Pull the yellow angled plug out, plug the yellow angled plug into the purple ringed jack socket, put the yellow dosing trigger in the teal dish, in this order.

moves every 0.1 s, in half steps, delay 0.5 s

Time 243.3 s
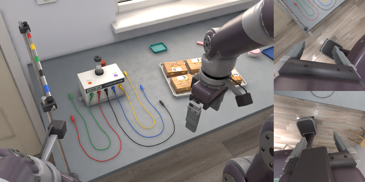C544 R544636365500600499571501570094e554535313 L468630315512590541591506459094e486534244

hold
R499498498 B500498501
B501491503
L502498499 B502482506
B503474509
B504465513
L503500505 B505457516
B506450518
B507444520
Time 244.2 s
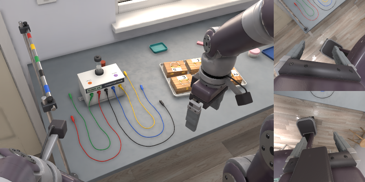C544 R544636366500600499571500571094e555535314 L468630316512590541591506459094e487534245

B508439522
B509435523
B509431524
B509428526
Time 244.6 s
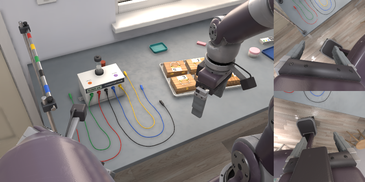C544 R549636377500600499568500573094e562535326 L475630324511590542592506462094e497534254

B509428526
B509428526
B509429525
B509432525
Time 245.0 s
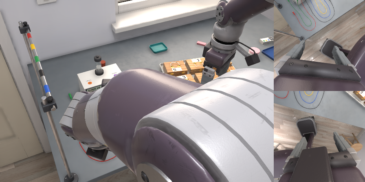C544 R559636401500600499563500578094e573535348 L489630343508590542595506469094e513534272

B509436523
B508441521
R498498497 B507446519
B506452517
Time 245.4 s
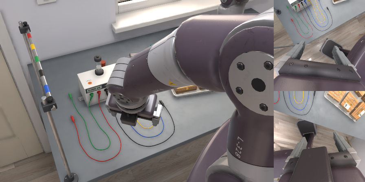C544 R567636428500600499557501582094e585535375 L502630364505590543597506476094e531534295

B505459515
B504468512
B502476509
B501485505
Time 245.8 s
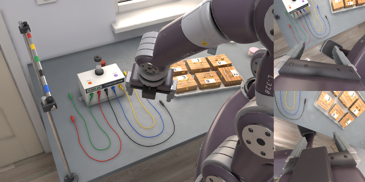C544 R572637449500600499552501585094e594535400 L510630382502590543598506482094e545534317

hold
hold
hold
hold
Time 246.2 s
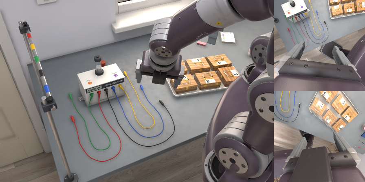C544 R575637466500600499548501588094e599535417 L516630396500590543599506487094e554534331

hold
hold
hold
hold
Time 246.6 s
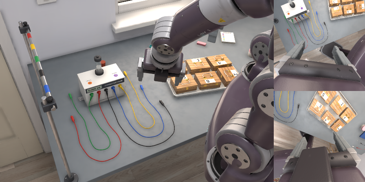C544 R575636467500600499547501588094e600535420 L517630397500590543599506487094e556534334

hold
R493502497502510503500 L494498494500498500500
R487506494504520509494 L486498490500494500500
R479512490504528514500 L477498484500490500500
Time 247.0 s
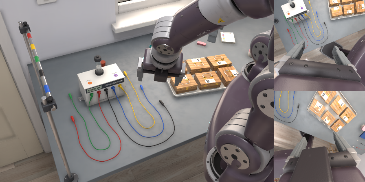C544 R575636467500600499547501588094e600535420 L517630397500590543599506487094e556534334

R473516489504534514497 L470500476500486500500
R465520487503536515500 L461500470500482500500
R461522485502536518495 L455500465500478500500
R459524484501536516500e492500510 L453500457499476503500
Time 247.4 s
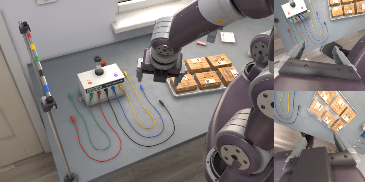C544 R575637467499600500550501587094e600535420 L517630397500590543599506488094e556534334

R455526482498536516495e487500516 L452500452499476503500
R451530480498536516500e481504519 L456500455498476501500
R448534479498536516495e477508520 L461500459498478501500
R446534480498536516500e471510521 L469498463498482501500
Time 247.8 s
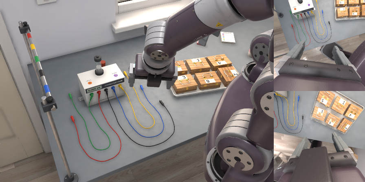C544 R568641465489599504570505571079e600536419 L509630391495590543600506499094e555534334

R444534479497536517495e463512524 L478498469500484500500
R443534478497536517500e458516520 L483500478500488500500
R443536478497538514495e463526510 L488500486498494501500e500500500
R441536479500538514500 L495500492
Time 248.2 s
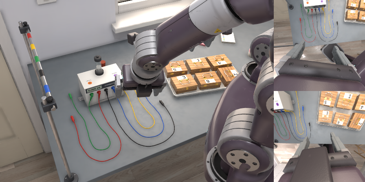C544 R559647461481598508586513550069e597536423 L500630382488590541598506516094e555534334

R441534479501536516494
R444532479499536517500
R445532481499536517495
R446532483502536518500 L500498500500498500500
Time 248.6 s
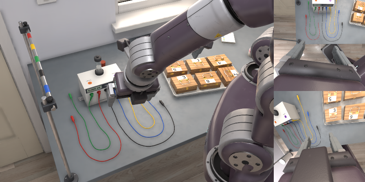C544 R547655457474596512594523525059e589539428 L496630377484590540596506526094e555534333

R447532484503534519496 L500498500
R448530486504534521500e471544485
R451530487504534521495e460542486 Le502500499
R452528488505532523500e455538486
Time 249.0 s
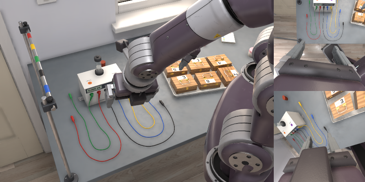C544 R535664453469593520595532499048e582547427 L495630376483590540596506526094e555534333

R455528489504530524496
R457528490505530526500
R458524491505530526496
R461522492506530527500
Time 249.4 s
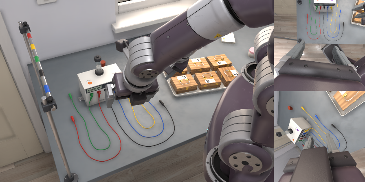C544 R524671450464588532587544476039e575557424 L495630376483590539596506527094e555534333

R464522492504528528500
R466522496504528528500
R469520496504526528500
R471520495505526530500
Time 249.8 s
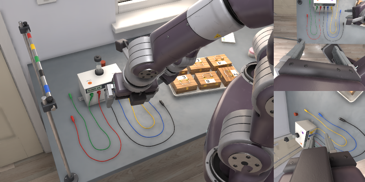C544 R515677448460580544571558459031e566566421 L495630376483590539596506527094e556535333

R472518497504524531500
R473516499504524531500
R476516499505524533500
R477514498503522534500
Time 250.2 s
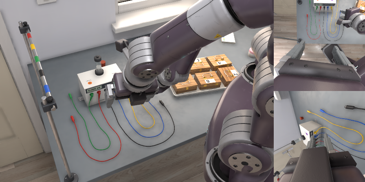C544 R508682448456572554551569449031e560576416 L495630376483590539596506527094e556535333

R478514500503522534500
R481512500503522534500
R482512502501522535500
R484512501501520535500
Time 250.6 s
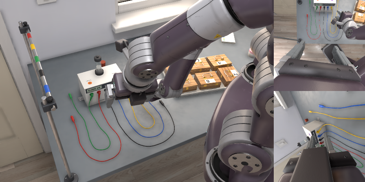C544 R501686447453559566522580444031e555587412 L495630376483590539596506527094e556535333

R485510503500518533500
R487510502500518533500
R487508502501518535500
R489508502501520535500
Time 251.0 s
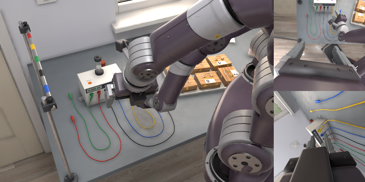C544 R497689447452546575492583444031e551598408 L495630376483590539596506527094e556535333

R491508504500518536500
R493508504500516536500
R493506504499516534500
R493506504499518534500
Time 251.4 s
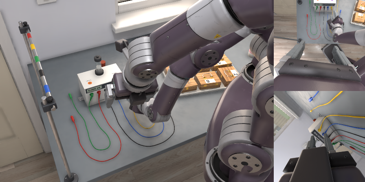C544 R493692448454534582464577448031e548608406 L495630376483590539596506527094e556535333

R493506504499516534500
R497506502500512529500
R498502501500508522500
R501500502499504513500
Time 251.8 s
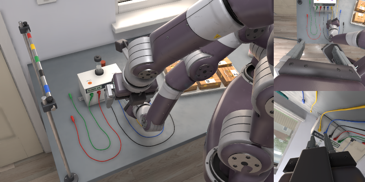C544 R491694449458523588439565454031e546618404 L495630376483590539596506527094e556535333

hold
R503500501500500500500
hold
hold
